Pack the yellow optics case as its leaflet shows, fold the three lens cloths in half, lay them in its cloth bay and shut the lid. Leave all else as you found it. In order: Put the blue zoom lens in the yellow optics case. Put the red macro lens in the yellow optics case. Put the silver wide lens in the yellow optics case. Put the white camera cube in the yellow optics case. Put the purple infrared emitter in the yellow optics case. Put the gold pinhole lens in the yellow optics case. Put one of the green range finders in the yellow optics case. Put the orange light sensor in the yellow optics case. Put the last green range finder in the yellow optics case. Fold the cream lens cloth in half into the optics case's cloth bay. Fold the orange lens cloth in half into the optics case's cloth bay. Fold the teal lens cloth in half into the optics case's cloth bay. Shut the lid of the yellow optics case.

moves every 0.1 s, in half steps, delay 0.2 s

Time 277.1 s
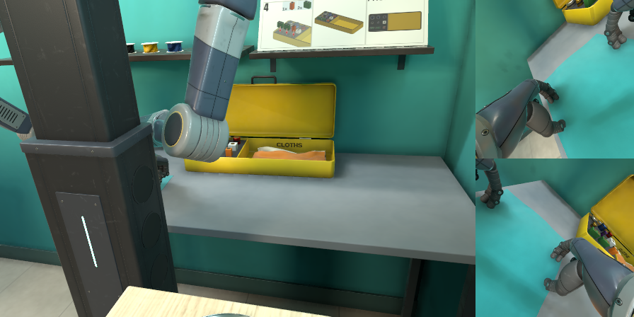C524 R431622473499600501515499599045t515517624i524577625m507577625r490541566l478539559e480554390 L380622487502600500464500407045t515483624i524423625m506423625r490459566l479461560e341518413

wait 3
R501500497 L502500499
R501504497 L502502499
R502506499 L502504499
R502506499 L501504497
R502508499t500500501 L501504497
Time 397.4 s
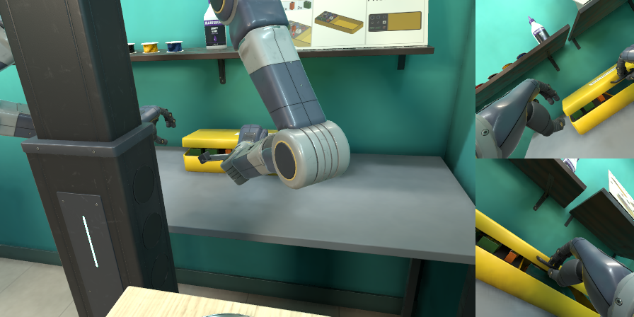C524 R507600489518563576514422561000t515539624i523553625m506554625r490543556l478542551e526557370 L446583484532573560473568432039t515480624i524426626m506426625r490460566l479461559e360540394

R499512494
R499508494
hold
hold
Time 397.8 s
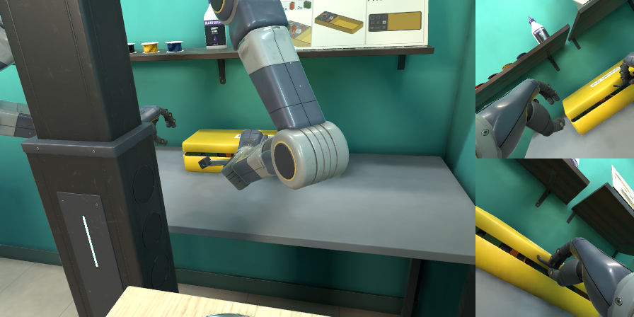C524 R506604489517564575515423562000t515539624i524553625m506554625r490543556l478542551e525558371 L445583484532573560473568432039t515480624i524426626m506426625r490460566l479461559e360540394

R497498495
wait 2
R498500497
R498502497
R498504497
R498504497
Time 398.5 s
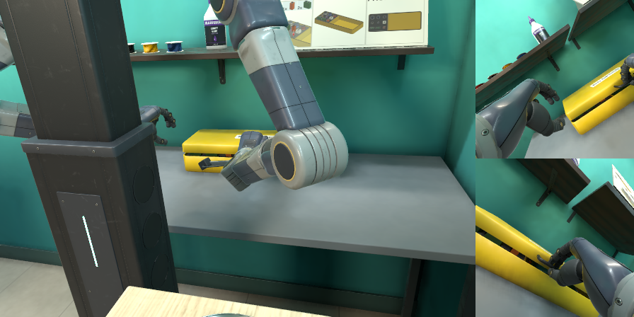C524 R506604489517564575515423562000t515540624i524553625m506554625r490543556l478542551e525558371 L445583484532573560473568432039t515480624i524426626m506426625r490460566l479461559e360540394

R498504497499500498500
R498504497
R498504497
R498504497
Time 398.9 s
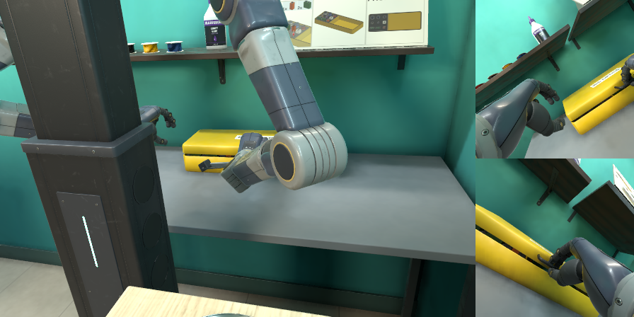C524 R506606489518564575514423563000t515540624i524553625m506554625r490543556l478542551e525558371 L446583484532573560473568432039t515480624i524426626m506426625r490460566l479461559e360540394

R498504497
R498504497
R498504497
R498504497
